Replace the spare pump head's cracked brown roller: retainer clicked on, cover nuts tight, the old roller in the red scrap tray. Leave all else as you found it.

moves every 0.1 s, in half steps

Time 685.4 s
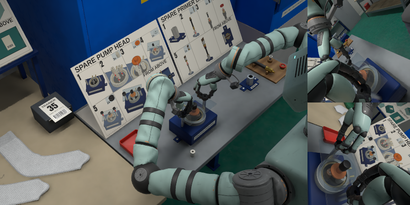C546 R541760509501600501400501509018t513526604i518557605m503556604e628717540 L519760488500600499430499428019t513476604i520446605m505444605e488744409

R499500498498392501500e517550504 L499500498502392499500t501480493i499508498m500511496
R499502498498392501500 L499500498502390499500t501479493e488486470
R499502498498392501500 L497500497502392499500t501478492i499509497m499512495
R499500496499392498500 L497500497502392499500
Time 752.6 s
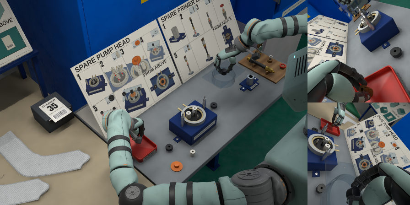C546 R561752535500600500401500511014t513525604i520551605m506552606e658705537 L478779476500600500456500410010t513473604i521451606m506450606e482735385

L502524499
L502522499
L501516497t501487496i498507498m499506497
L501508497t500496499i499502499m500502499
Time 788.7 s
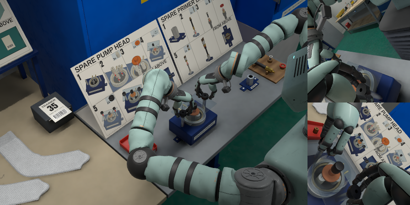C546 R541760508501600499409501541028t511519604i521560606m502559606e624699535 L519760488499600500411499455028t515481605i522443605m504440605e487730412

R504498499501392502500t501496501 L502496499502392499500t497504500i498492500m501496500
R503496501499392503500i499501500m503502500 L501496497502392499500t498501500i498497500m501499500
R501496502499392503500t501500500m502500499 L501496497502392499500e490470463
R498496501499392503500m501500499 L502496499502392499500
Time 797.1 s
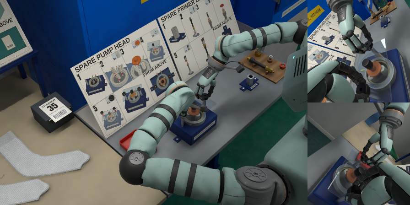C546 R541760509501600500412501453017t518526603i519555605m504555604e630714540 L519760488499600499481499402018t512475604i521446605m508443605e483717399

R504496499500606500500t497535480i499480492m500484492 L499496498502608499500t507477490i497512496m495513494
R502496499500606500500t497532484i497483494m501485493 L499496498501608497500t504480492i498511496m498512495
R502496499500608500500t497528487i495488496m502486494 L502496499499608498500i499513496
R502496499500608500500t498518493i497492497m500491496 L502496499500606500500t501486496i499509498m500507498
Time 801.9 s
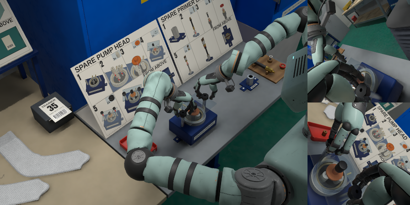C546 R541760508501600499404501529030t511518604i521560605m505562606e626697535 L519760488499600499417499445029t512481604i521437606m504440604e485726409

R503498501501392502500t502497500i498506500m500501500 L502496499502392499500t502504501m502496501
R499498503501394502500i499502500 L500498500504394499500
R497496503501396502500t501500500 L499498498502396499500t499500500
R499496503498394501500i500499500 L501496497502394499500
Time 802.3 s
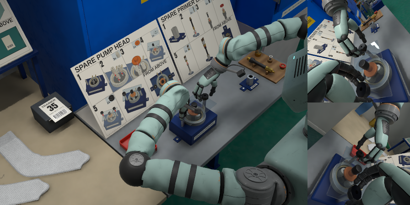C546 R541760509501600501413501451034t512516604i520563605m505562606e631707539 L519760488499600499483499401034t513484604i520437606m506437605e483718399

R501498502498392501500 L504496499502394499500
R502498499498390501500 L504496499502394499500
R501498497498394501500t500505500i500495500m500494500 L502494499503396501500t500495500i500506500m500505500
R500498496498404501500i500490500e422514475 L502494499503406501500
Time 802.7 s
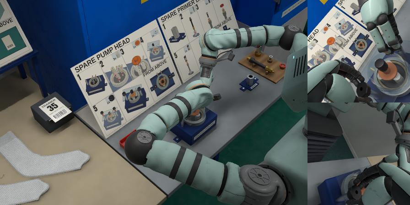C546 R541760509500600500466500406031t512518604i520562605m505561606e618718538 L519760488501600500551499414031t513482604i520439606m506438605e487707407

R501496497500432500500i500495500m500494500 L501496497501432502500i500506500m500505500
R501496497500470500500t500504500i500494500m500499500 L501496497499470503500t500496500i500506500m500505500
Rt500504500i500500499 Lt500501500i499503500m500503500
Rt501509498i500495499m500494498 Lt502481494i498511496m499509496
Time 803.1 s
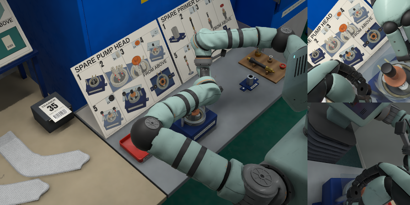C546 R541760509500600499496499400023t513522605i520556605m505557606e611718535 L519760488500600500575500434023t512479604i520444606m506444606e491701414

R501498497500522500500t503528488i498485494m499484493 L504496499501522502500t505464482i497520491m499517491
R501498497500556500500t506543474i497476489m499476487 L503496497500556500500t507454471i496526488m499523487
R503496497502584499500t507545470i496475488m499475486 L503496497500584500500t507460477i496522490m499519490
R502496499502600499500i497474488m500475486 L503496497500600500500t507465482i496519492m500517492
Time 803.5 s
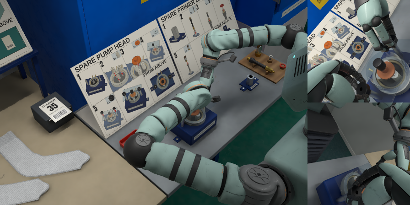C546 R541760509501600500450501414017t515525604i519554605m504555605e620717538 L519760488500600499535499406017t511475603i519444605m502446604e486708406

R502496499501606502500t505543471m500476487e564458510 L501496497500606500500t508464480i497522491m502517491
R502496499501606502500t503540476i496477490m500478489 L501496497500606500500t507463479i498523490m502518491
R504496499499606503500t500536481i496481492m500481491 L504496499499606498500t506465481i495521491m499518491
R504496499499604503500t499530486i496485494m500484493 L506496498499606498500t509471486i491515494m496516493
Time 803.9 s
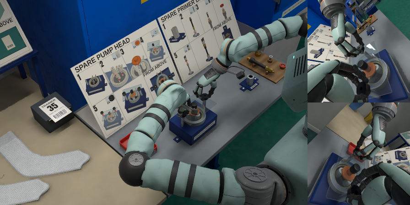C546 R541760508500600500403500478017t515525604i520553605m502555605e632705539 L519760488499600499456499410015t508474603i526449604m507443605e483718399

R504496499500602500500t498523491i496488496m501487495 L504496499501604497500t509477491i491509497m497513495
R503496501500604500500t497516495i499491498m503491497 L502496499499604498500t510481494i493508497m498511496
R503496501500608500500t499509498i499495499m500494498 L503496501500606500500t504489497i497506498m501506498
R504496500502608499500t501502500i499499500m498498500 L506496500501608502500t497499499i501504499m501500500
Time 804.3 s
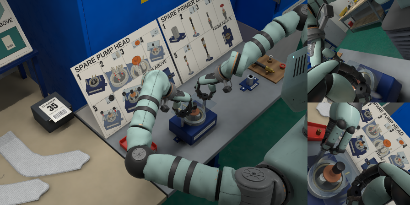C546 R540760509500600498417501555019t514523604i520554606m504556606e624694534 L519760488501600500404501471019t514476604i522444605m504444605e486725410

R504496500502586499500t502501500i499501500m498500500 L506496498501586502500t495500499i502503499m501498500
R506496500502542499500t501500499i499501499m499501499 L506496498499540503500t496500499i502501499m501497500
R506498500502488499500t500500499i500502499m499502499 L506496498499488503500t498500500i502499500m501497500
R504498499502434499500t500498499i500502499m499502499e549534532 L504498500499436503500t499501500i501498500m501497500
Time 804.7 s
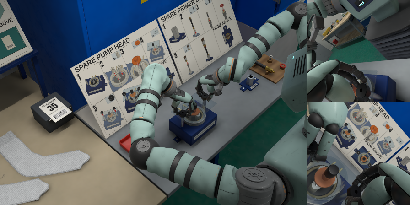C546 R541760509500600499426501567023t515522604i520557605m502558605e617690530 L519760488500600500401500485023t509479604i525445605m505441605e489725417

R504498499500402500500t499492500i500507500m500507500 L503498501499402503500t501506500i500493500m501494500
R504498500500392500500t498492500i500507500m502505500 L501498497500392500500t503506500i498493500m500497500
R503496501501392502500t498496500i500506500m503502500 L501496497502392499500t504505501i497495501m500499500
R500496500499394503500i500500501 L501496497502396499500t503501501i496498501
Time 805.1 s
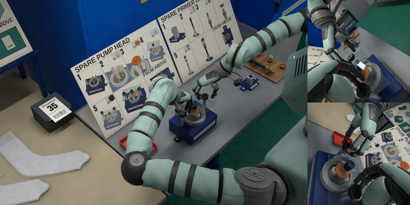C546 R541760509501600500400501502036t514515604i520564605m504563605e630699537 L519760488499600499435499424034t511484604i523439605m505437605e483722402

R498496501499396503500i500498500 L501496497502398499500
R499496503499394503500t499501501 L501498497502394499500
R500498500496392501500 L502496499503392501500
R499498498496392501500 L503496501503392501500
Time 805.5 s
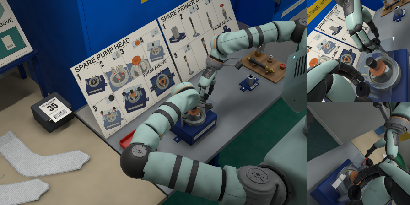C546 R541760509501600500436501423034t512516605i520562605m505562605e627712539 L519760488500600499520499402034t513484605i520438606m505437605e484711400

R501496497499394503500t500504500i500496500m500496500 L502496499503396501500t500495500i500505500m500505500
R501496497499402503500t500506500i500491500m500495500 L501496497503404501500t500494500i500506500
R499496498498422501500i500496500 L501494497501424502500t500494500i500506500m500505500
R499496496500460500500t500505500i500496500m500495500 L501494497499462503500t500495500i500501500m500505500
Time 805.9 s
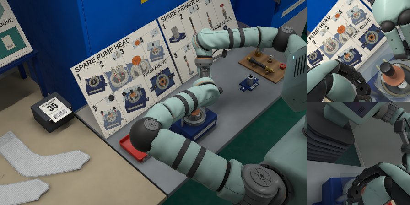C546 R541760509500600499495499400024t513521605i520557605m505558605e612718536 L519760488501600501574500433023t513479605i520443606m505442605e490701413

Rt500505500i500501500m501500500 L501494497499490503500t500495500m500500499
R503496497500498500500t501512496i499494498m500495498 L501496497501498502500t502484495i498510497m500507497
Rt503526490i498488496m499489495 Lt504467484i497520493m499516492
Rt505537480i498482493m499482491 Lt507456471i496527488m499523488
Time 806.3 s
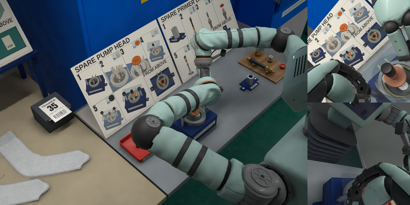C546 R541760509500600499498499400019t513524604i519554604m505556605e611718535 L519760488500600501575500434018t512476604i520444605m505445604e491700414

Rt506543473i497478491m499478489 Lt507458473m499521489
R500496496500504500500t507545469i497477489m499477487 L502496499500502500500t508458474m500521490
R500496496500518500500t507544471 L502496499500518500500t507460476i496525489m502518491
R500496496500550500500t506542473i497479491m499478489 L502496499500550500500t507464480i496522491m502516492
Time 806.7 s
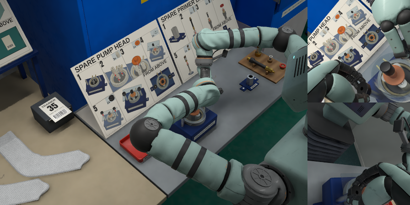C546 R541760509500600500486500401017t514525604i519554604m505555604e612718536 L519760488500600500568500426018t510475604i520445605m506445605e490701413

R500496496500580500500t504538477i498481492m499481490 L502496499498580501500t506469485i497519493m500514493
R501496497500596500500t502535481i499483493m500484492 L504496499500598500500t506475490i498515495m499511495
R500496500501604502500t500530485i499485495m501487494 L503498497499604498500t506480493i498512497m500509497
R500496500501606502500t499528487i499486495m502488495e555446502 L501498497500608500500t506484495i498511497m500507498
